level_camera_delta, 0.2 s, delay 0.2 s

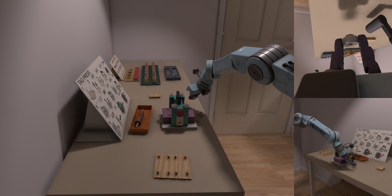R 235 456 1030, -28 85 45, -86 -1 -52, 24. Base. Camera 529, -1 41 91, 100 3 0

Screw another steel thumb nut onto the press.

R431434468500473500476 B500500500
